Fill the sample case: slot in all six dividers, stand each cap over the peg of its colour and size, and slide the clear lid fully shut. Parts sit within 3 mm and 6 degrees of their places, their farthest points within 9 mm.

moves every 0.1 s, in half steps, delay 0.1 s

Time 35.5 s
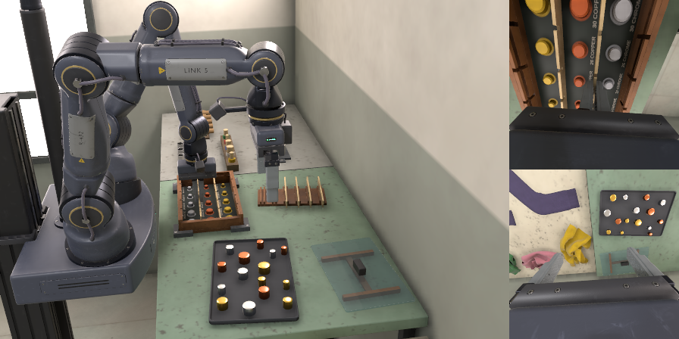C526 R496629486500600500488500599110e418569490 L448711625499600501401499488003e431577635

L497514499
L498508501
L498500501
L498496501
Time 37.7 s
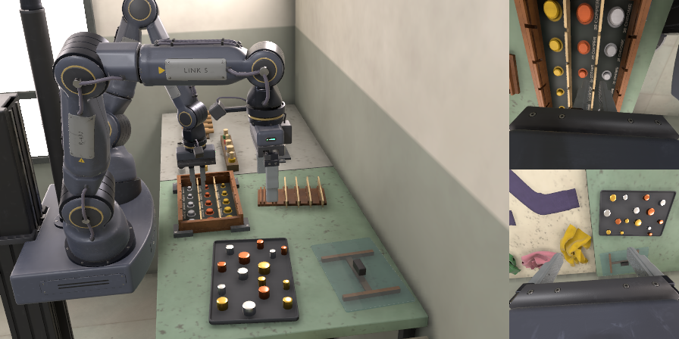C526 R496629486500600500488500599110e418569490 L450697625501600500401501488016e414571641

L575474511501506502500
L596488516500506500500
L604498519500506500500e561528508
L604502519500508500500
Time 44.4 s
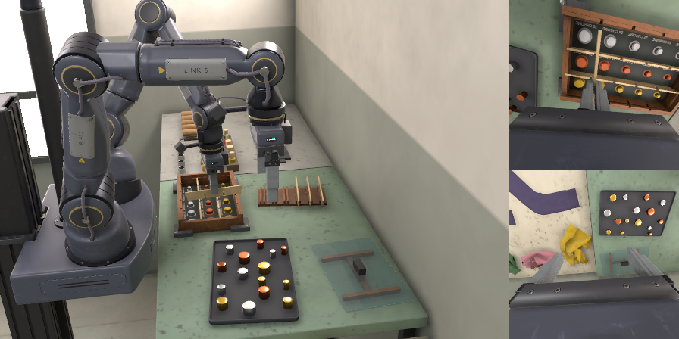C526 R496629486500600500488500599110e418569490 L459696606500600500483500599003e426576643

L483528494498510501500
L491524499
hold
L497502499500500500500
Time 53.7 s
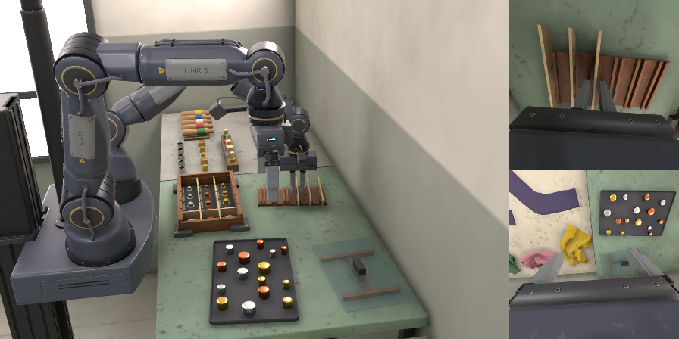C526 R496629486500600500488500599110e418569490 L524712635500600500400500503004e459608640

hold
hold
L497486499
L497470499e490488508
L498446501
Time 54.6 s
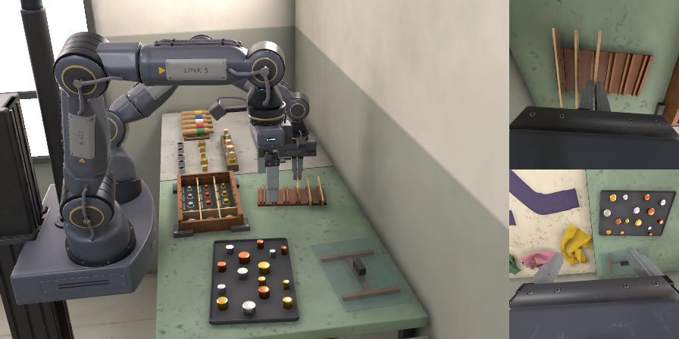C526 R496629486500600500488500599110e418569490 L521697635500600500400500507003e452598642

L439486509498532501500
L433494509498536501500
L431496510500540500500
L432500512500538500500
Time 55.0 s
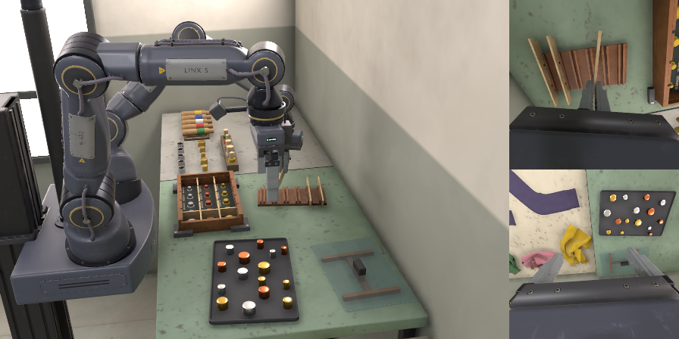C526 R496629486500600500488500599110e418569490 L509694637500600500405500531003e443591647

L431500510500538500500
L431500510500538500500
L433498509501538502500
L433498509501538502500
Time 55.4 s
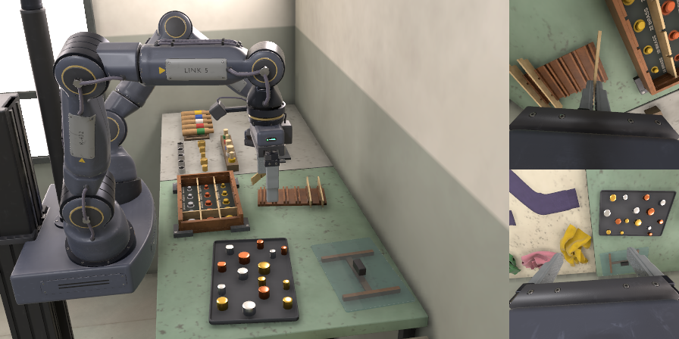C526 R496629486500600500488500599110e418569490 L495694639500600500417500556003e434585651

L433500509500538500500
L431500510500538500500
L431500510498538501500
L431498510498538501500
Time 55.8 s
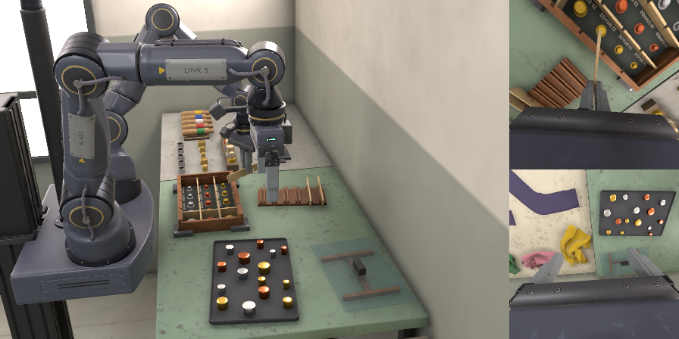C526 R496629486500600500488500599110e418569490 L483695641500600500433500574003e427582653

L431498510500536500500
L431500510501538502500
L431500510501538502500
L433500509500536500500
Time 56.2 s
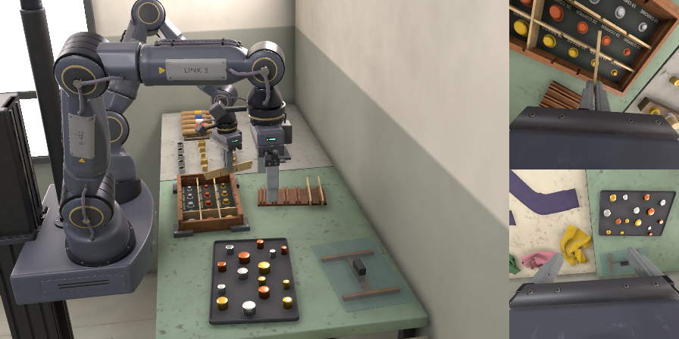C526 R496629486500600500488500599110e418569490 L469695643500600500456500590003e417578655

L433502509500536500500
L445510509500532500500
L455520507500526500500e485502512
L472526505500516500500
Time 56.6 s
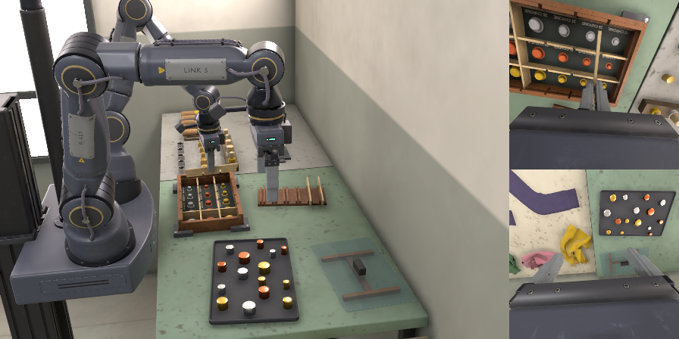C526 R496629486500600500488500599110e418569490 L456696645500600500480500598003e409575655

L484526502
L494518500
L497508499500500500500
hold
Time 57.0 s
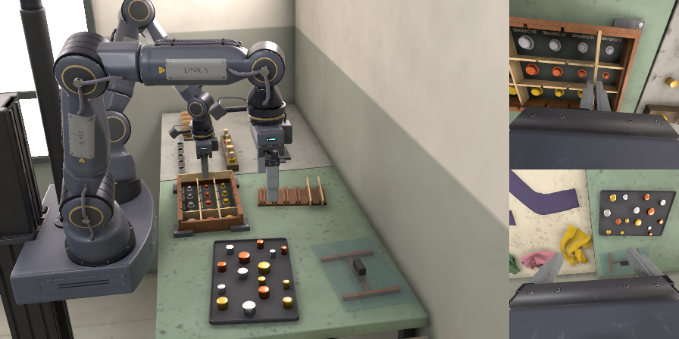C526 R496629486500600500488500599110e418569490 L452701646500600500488500599003e411577658

hold
hold
L498504501
L498508501
L498508501
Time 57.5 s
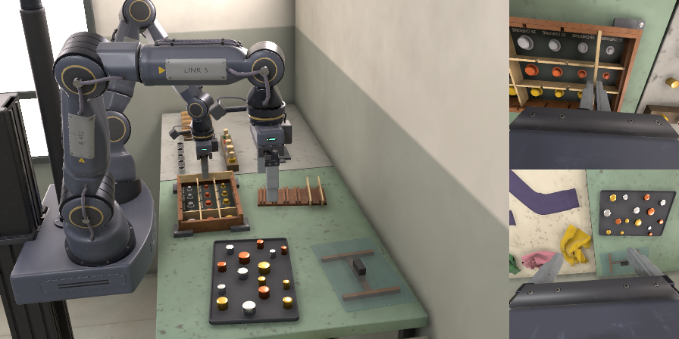C526 R496629486500600500488500599110e418569490 L452702646500600500488500599003e411577658

L498508501
L498510501
L497510499
L499510498
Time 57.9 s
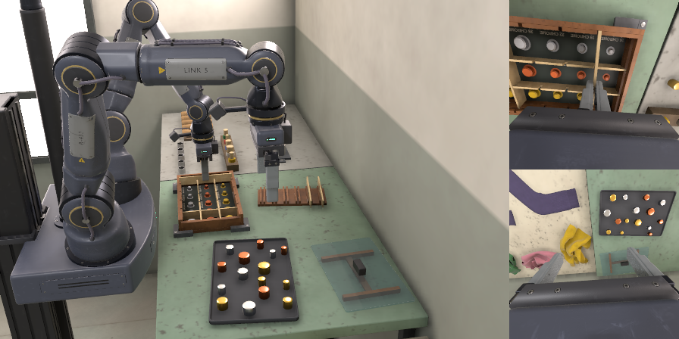C526 R496629486500600500488500599110e418569490 L452703646500600500488500599003e413578658

L498510501
L499506503500498500500
L497502503
L499500503500502500500
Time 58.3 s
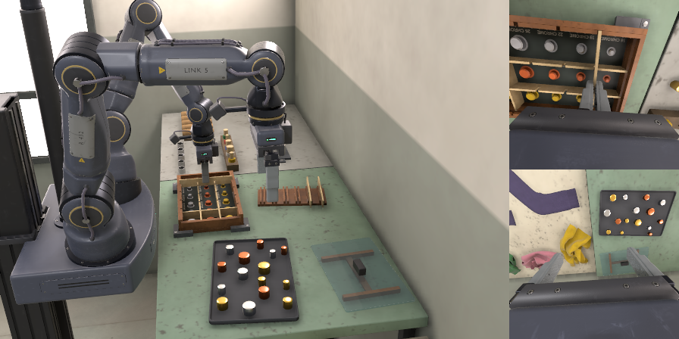C526 R496629486500600500488500599110e418569490 L452705646500600500487500599003e415579659

L498500501500506500500
L499500498
L498500494
L499500496502496499500
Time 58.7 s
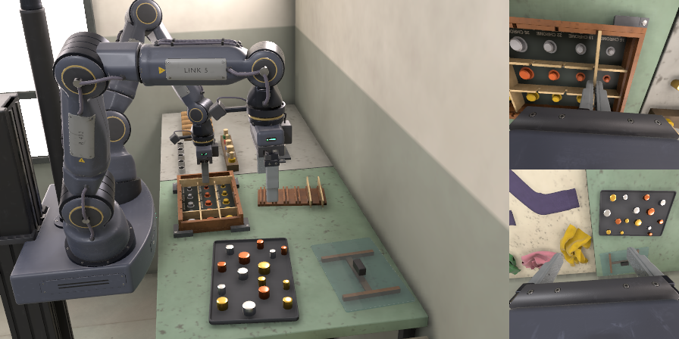C526 R496629486500600500488500599110e418569490 L452705646500600500489500599003e415579659

L499502496500494500500
L497502499500498500500
L498504501
L498506501
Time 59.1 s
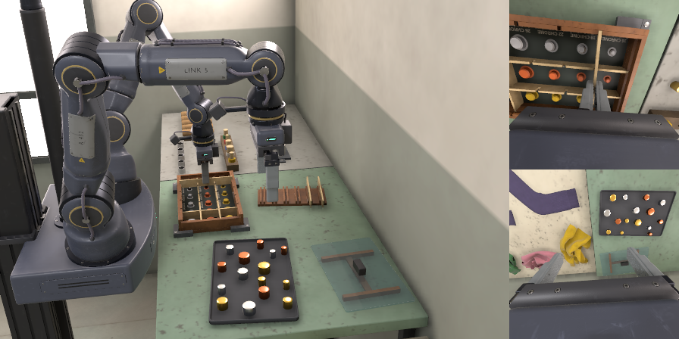C526 R496629486500600500488500599110e418569490 L452705646500600500487500599003e415579659

L498510501
L498512501
L498512501
L498512501
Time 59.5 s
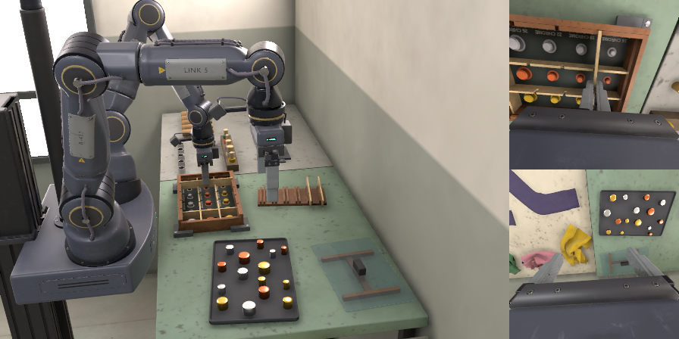C526 R496629486500600500488500599110e418569490 L452707646500600500487499599003e417580659

L498512501
L498512501
L497512499
L497512499
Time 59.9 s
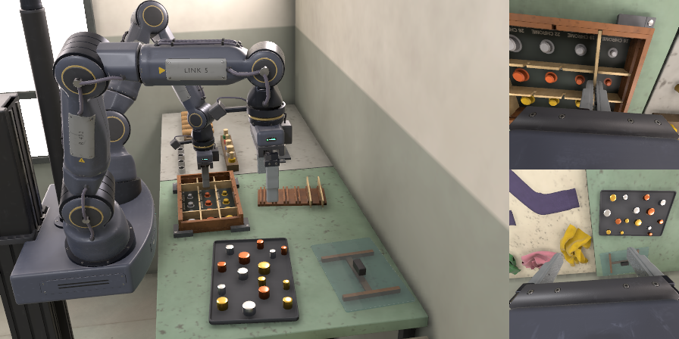C526 R496629486500600500488500599110e418569490 L452709646500600500487499599003e419581659

L498512501
L498512501
hold
hold
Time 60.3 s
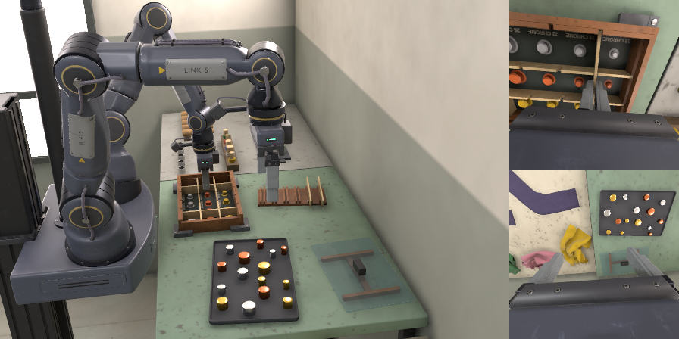C526 R496629486500600500488500599110e418569490 L452711646500600501487499599003e421582659

L497502499
hold
hold
L498498501
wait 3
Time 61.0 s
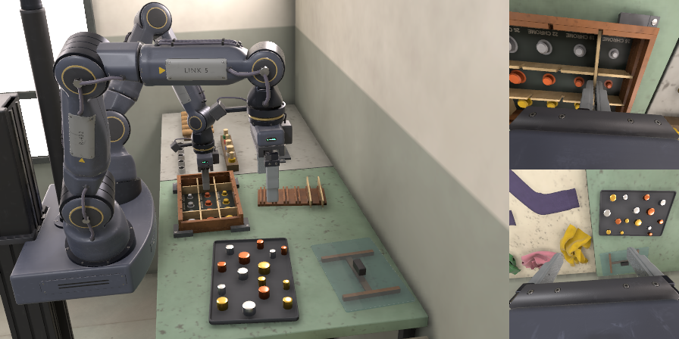C526 R496629486500600500488500599110e418569490 L452711646500600500487500599003e421582659

L498500501500500500513
hold
hold
hold
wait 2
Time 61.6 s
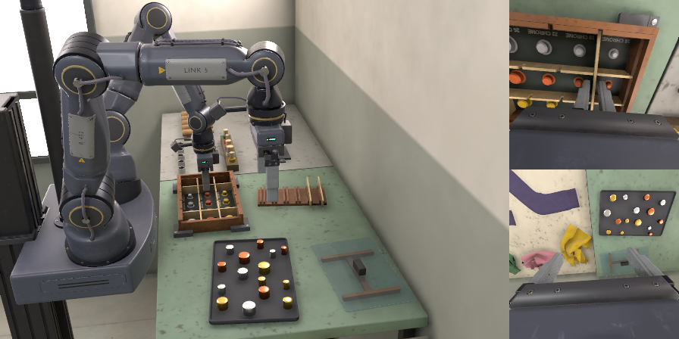C526 R496629486500600500488500599110e418569490 L452711646500600500487500599016e421582660

L499494498
L499482498
L497466499500502500500
L496444500
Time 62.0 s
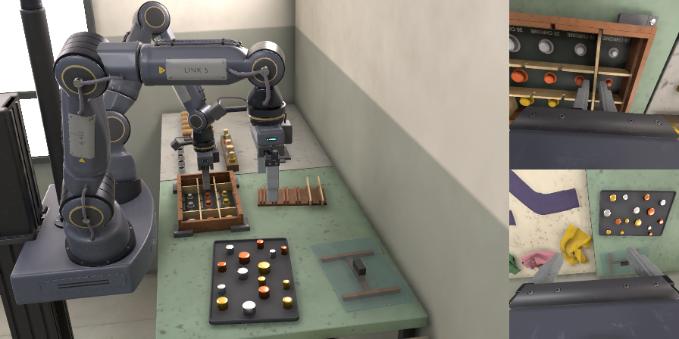C526 R496629486500600500488500599110e418569490 L452708646500600500488500599016e418580659

L500430500500498500500
L514434499499492498500
L533452496500484500500
L553474492500474500500
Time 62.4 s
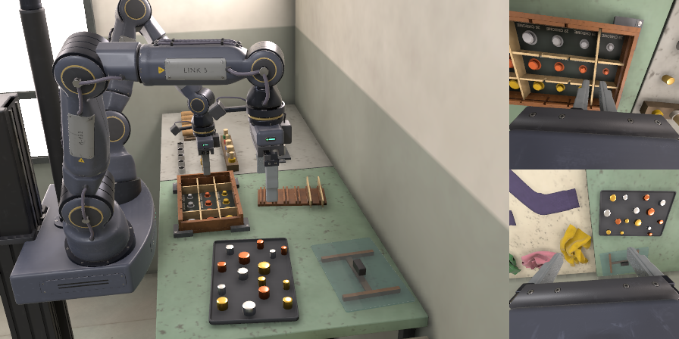C526 R496629486500600500488500599110e418569490 L455695646500600500482500598016e408575656

L567486489500466500500
L571496489500462500500
L572500491500462500500
L574502490499462498500
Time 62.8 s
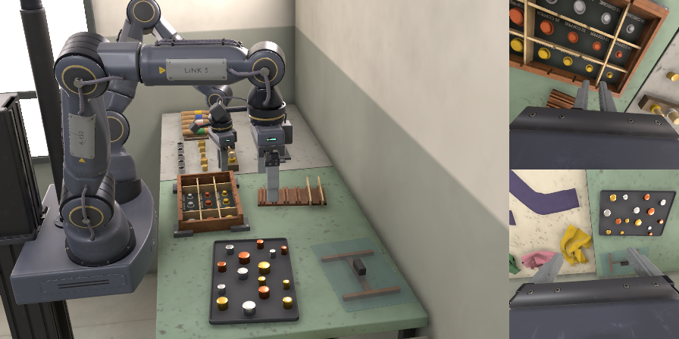C526 R496629486500600500488500599110e418569490 L470694643499600500458499591016e418578655

L574502490499460498500
L574502490500462500500
L573502489500462500500
L573502489500462500500e552528490
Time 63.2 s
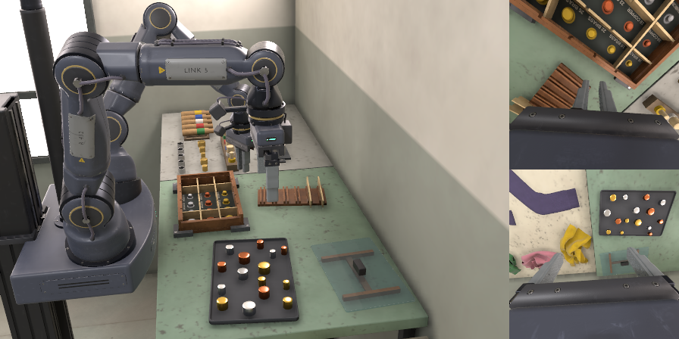C526 R496629486500600500488500599110e418569490 L486695641499600500434500575016e430583653

L574500490499462498500e549530489
L574500490501462497500e550530485
L572502491502462499500
L573502489500462500500
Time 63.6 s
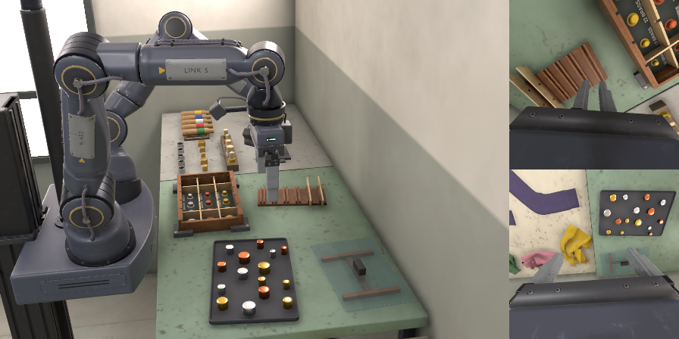C526 R496629486500600500488500599110e418569490 L502695639499600500416499554016e440589650

L575502490499462498500
L574502490499462498500
L572504491502462499500
L574510490502462499500
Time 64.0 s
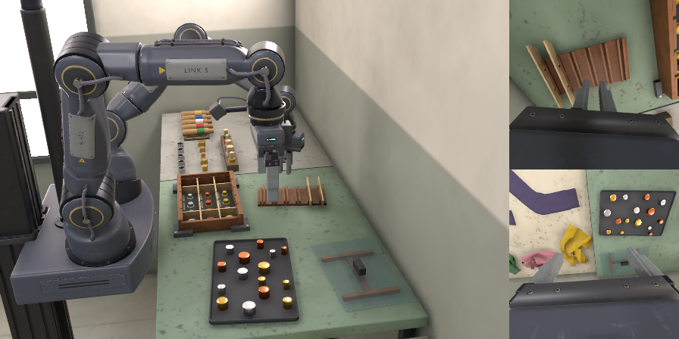C526 R496629486500600500488500599110e418569490 L516696637499600500405500532016e448595646

L571516489499464498500
L560528494499468498500
L545536495499476498500
L526536496500486500500
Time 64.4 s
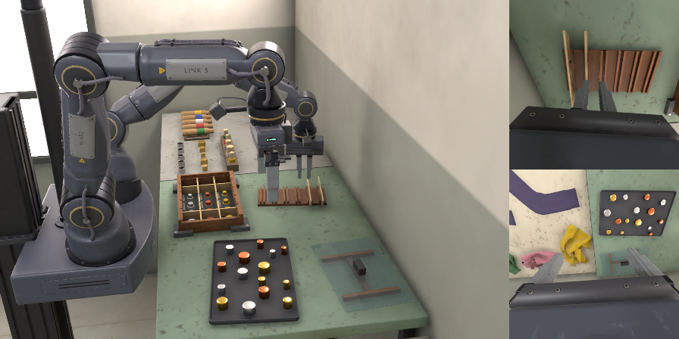C526 R496629486500600500488500599110e418569490 L531701635500600500400500506016e460609639

L511526500502494499500
L500514500
L497502499499500498500
L498498501
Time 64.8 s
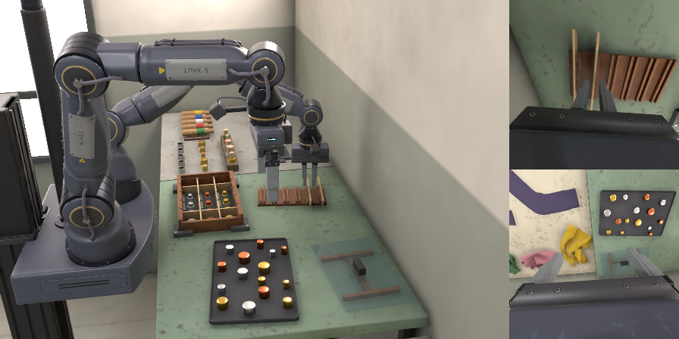C526 R496629486500600500488500599110e418569490 L532705635500600500400500503016e462612638

hold
L498502501
L498514501
L498526501
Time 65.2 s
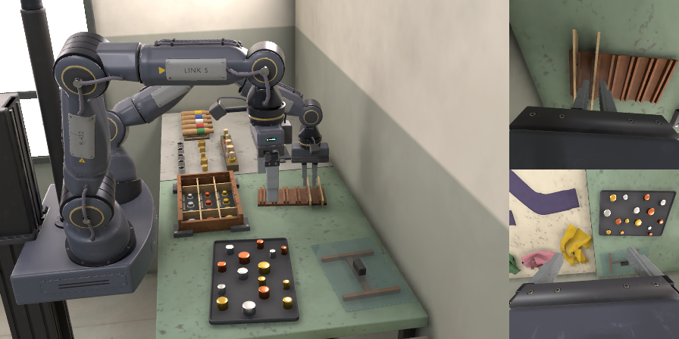C526 R496629486500600500488500599110e418569490 L532706635500600500400500503016e462612638

L499530503
L498524501
L498514501
hold
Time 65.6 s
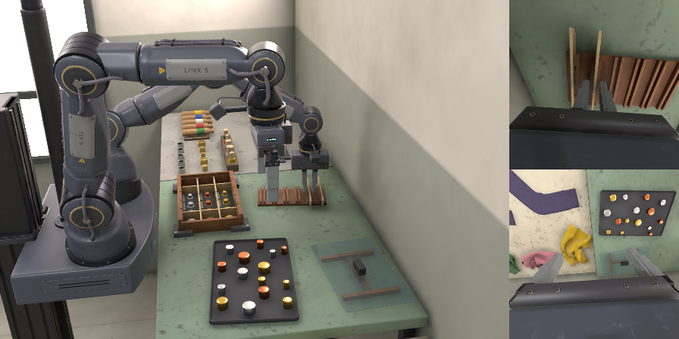C526 R496629486500600500488500599110e418569490 L533711635500600500400500503016e463615638

hold
L496498501500500500484
hold
hold
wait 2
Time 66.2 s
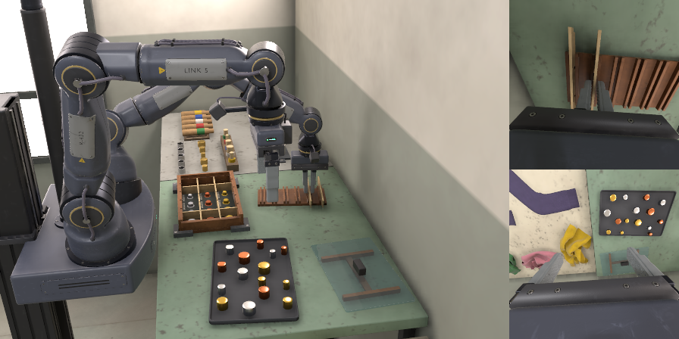C526 R496629486500600500488500599110e418569490 L532712635500600500400500503004e463615638

hold
hold
L497490499
L497474499
L497450499
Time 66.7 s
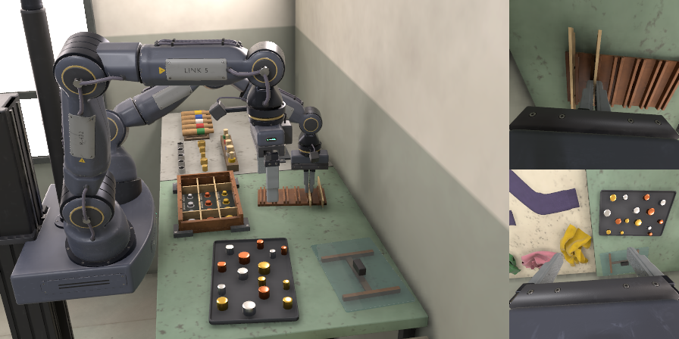C526 R496629486500600500488500599110e418569490 L532710635500600500400500503003e463614638

L498428501
L486428497500506500500
L468442495500516500500e470454512
L449466490500526500500e464452518
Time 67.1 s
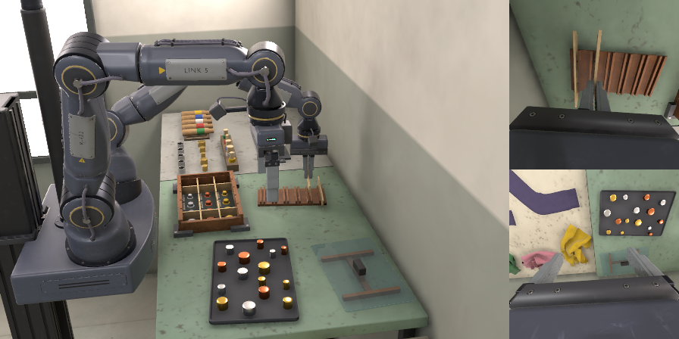C526 R496629486500600500488500599110e418569490 L531698635500600500400500506003e460608638

L435480489500534500500
L428494485500536500500
L428498485500538500500
L428500485501538502500
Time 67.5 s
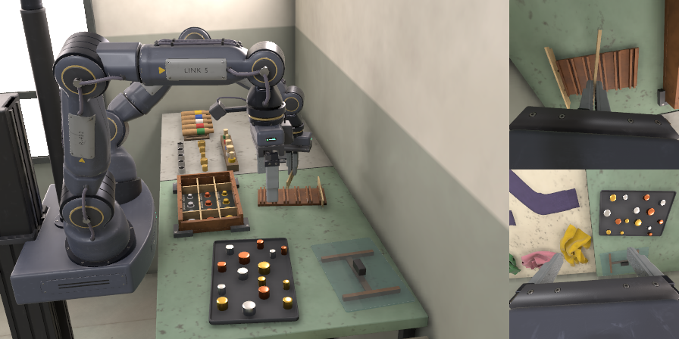C526 R496629486500600500488500599110e418569490 L516694632501600500406501533003e449595643

L426498486501538502500
L426498486498538501500
L426498486498538501500
L425500484500538500500
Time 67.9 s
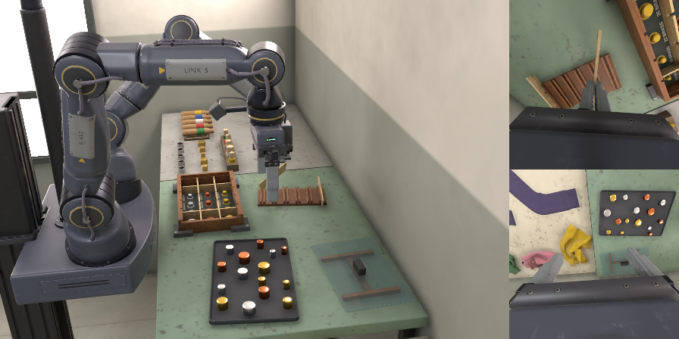C526 R496629486500600500488500599110e418569490 L503694629500600500416500555003e443589645

L427500484500538500500
L428500485500538500500
L428498487501538502500e465482514
L428498485501538502500
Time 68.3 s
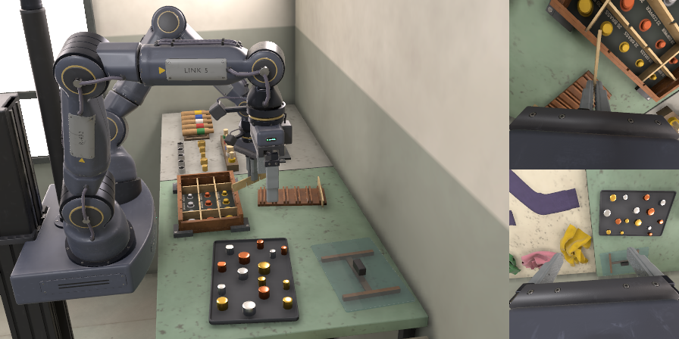C526 R496629486500600500488500599110e418569490 L486695625500600500438500578003e433582647

L426500486500536500500
L425500484498536501500
L428498485498538501500
L428500485501538502500
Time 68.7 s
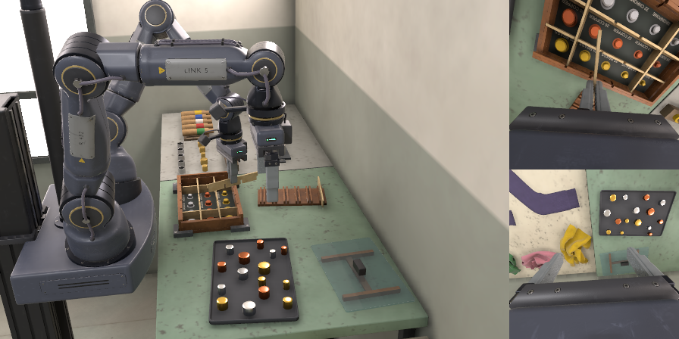C526 R496629486500600500488500599110e418569490 L472695623500600500458500591003e427579648

L430502487500536500500
L437508486500532500500
L449518490500526500500
L465526492501518502500
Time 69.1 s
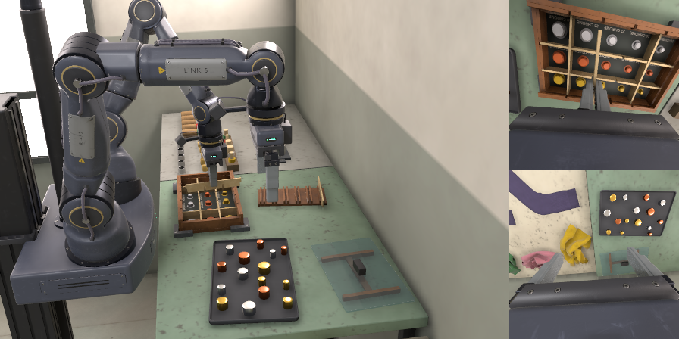C526 R496629486500600500488500599110e418569490 L458697620500600500484500599003e420576649

L480528497
L491520499500502500500
hold
hold
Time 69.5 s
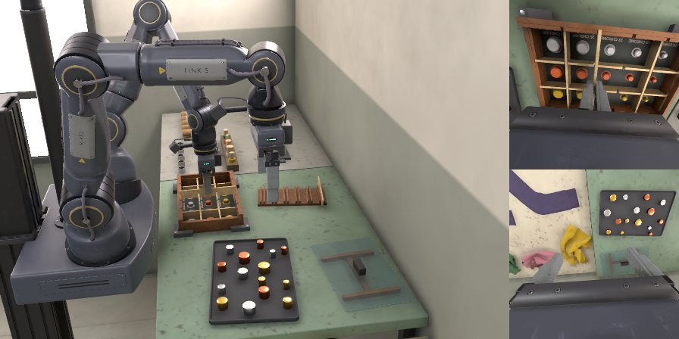C526 R496629486500600500488500599110e418569490 L455701619500600500488500599003e423577648

hold
L500502500
L500506500
L500508500
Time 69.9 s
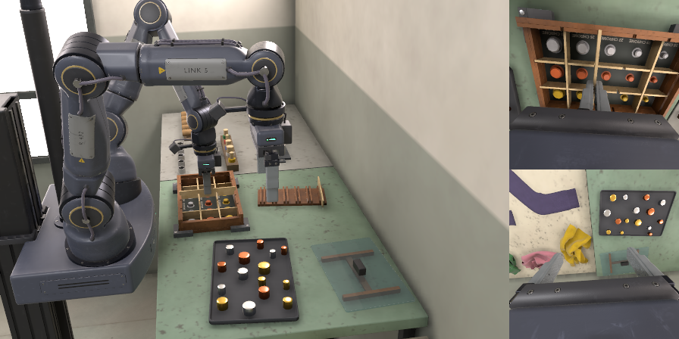C526 R496629486500600500488500599110e418569490 L456701619500600500488500599003e423577648

L498508501
L498510501
L498510501
L498510501
